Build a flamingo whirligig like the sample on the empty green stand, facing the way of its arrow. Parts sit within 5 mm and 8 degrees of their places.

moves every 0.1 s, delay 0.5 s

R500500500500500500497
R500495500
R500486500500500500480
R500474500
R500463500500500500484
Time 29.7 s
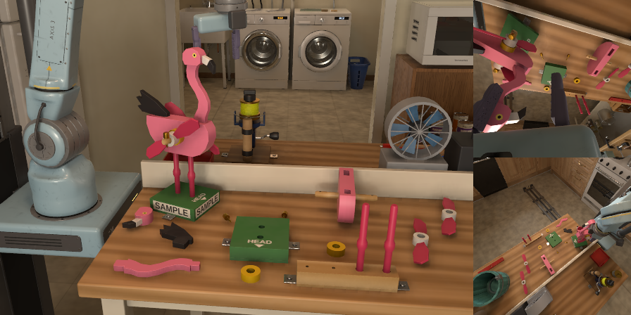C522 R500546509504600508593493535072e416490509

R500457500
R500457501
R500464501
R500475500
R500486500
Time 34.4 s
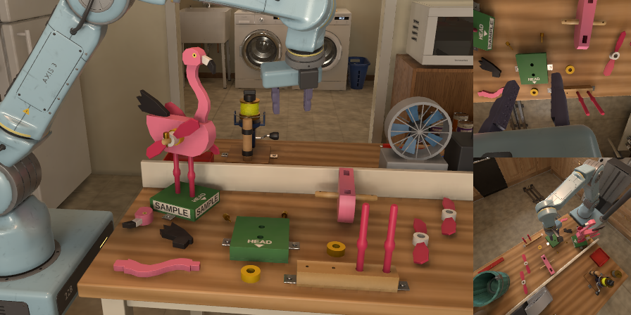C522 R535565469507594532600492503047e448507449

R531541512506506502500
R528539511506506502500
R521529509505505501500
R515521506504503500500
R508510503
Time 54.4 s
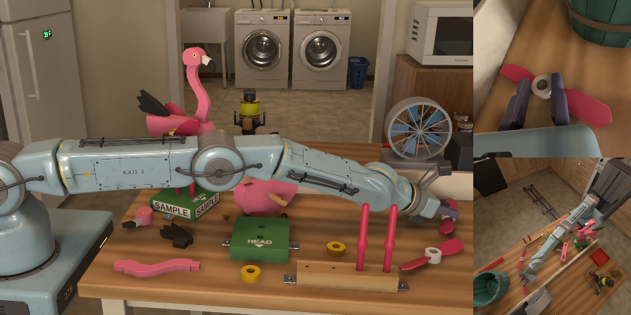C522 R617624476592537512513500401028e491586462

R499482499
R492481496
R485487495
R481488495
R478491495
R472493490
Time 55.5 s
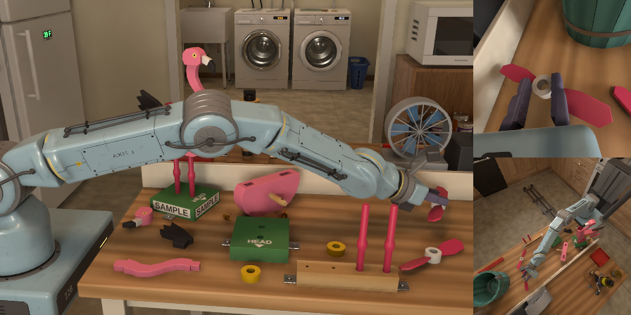C522 R608615473592537512513500401028e488564453

R478519476500502500500e493507464
R495520484e501518475
R505518493
R504514498
R501510499
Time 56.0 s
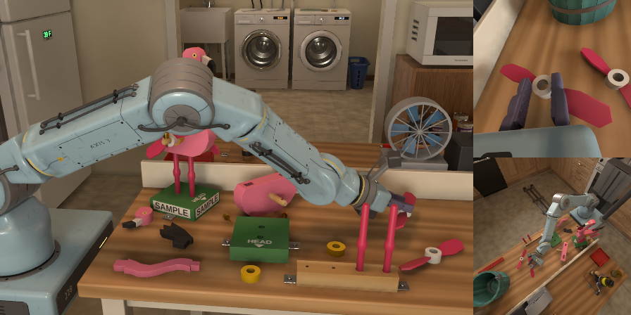C522 R586615463592537510512499401028e480547433

hold
hold
R500501500500500501512
hold
R500500500500500500500
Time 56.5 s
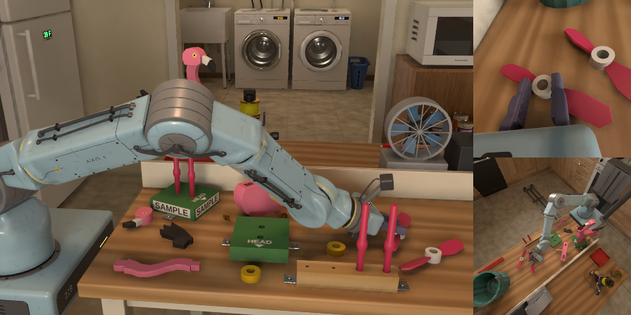C522 R584623457593537509510499400028e479553423

hold
hold
R496498499
R490495497
R483490496
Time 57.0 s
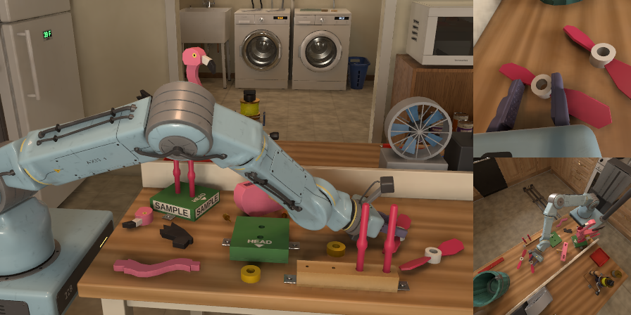C522 R584624457592537509510500400040e480554423

R479486496500500500509
R485477498
R495469499
R500472500
R501481500
R500491500
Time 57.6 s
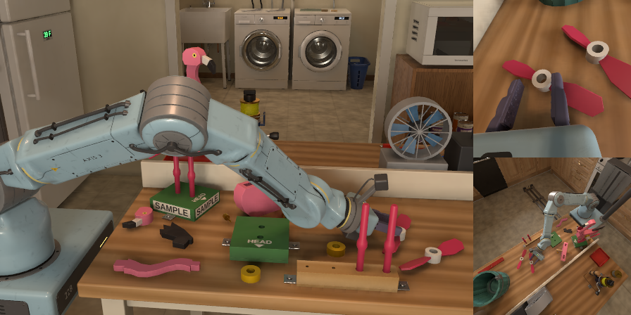C522 R579622456592537509510500400040e477550420

R500497500
hold
hold
hold
R500497500
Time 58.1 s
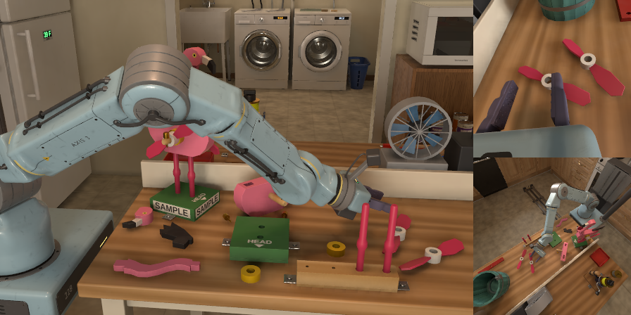C522 R576609455592537509510500400049e471539420

R500491500e500490502
R500484500e501483502
R500478501e500478501
R500475500e498476501
R500475500e498476501
R500479499e500479500
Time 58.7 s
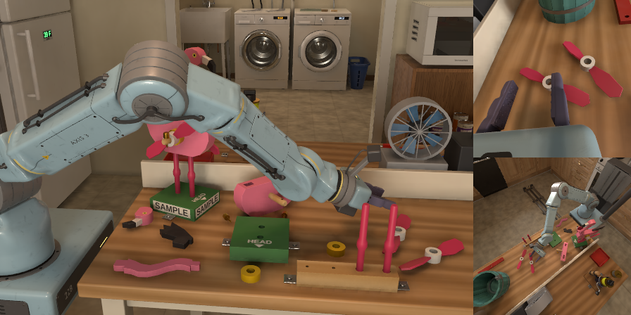C522 R576607455592537509510500400049e471539421

R500481499e500480500
R500480500e500480500
R500480500e500480500
R500481500e501480500
R500479500e500479500
